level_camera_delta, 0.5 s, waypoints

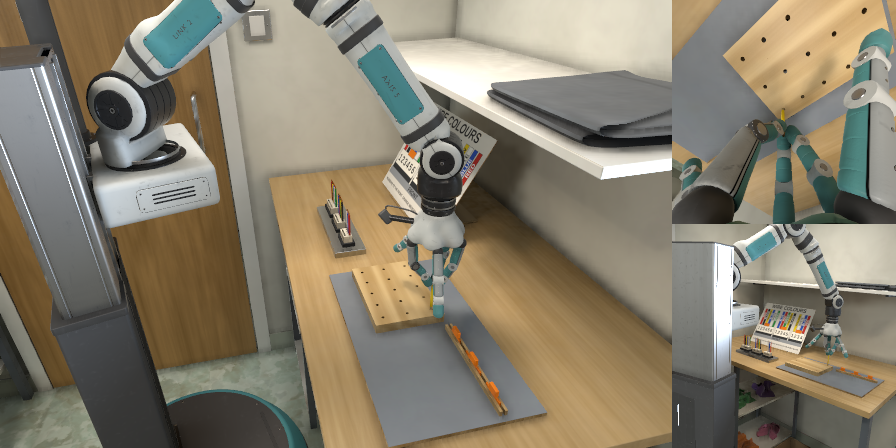R 165 528 738, 0 100 0, 98 0 20, 1, tips 0 -9 148, 109 -35 133, 5 6 150, -6 8 150, -112 -37 129. Base. Camera 630, -2 48 88, 100 4 0

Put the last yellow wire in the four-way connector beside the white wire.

R458460562500494500499t500511493i492502506m494494492r505493492l511504510
